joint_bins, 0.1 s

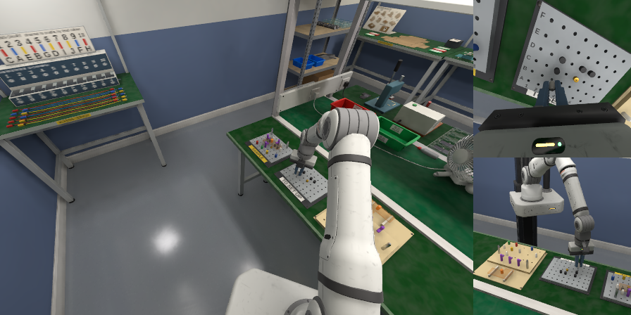R joints -7 57 81 0 43 18, 685 74 804, -1 0 -100, -19 -98 0, 11. Torso joints 518. Base. Camera 1 175 1551, 66 22 -72, 31 -95 0

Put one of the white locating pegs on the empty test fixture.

128 129 127 128 128 128 0 128 128 128 128
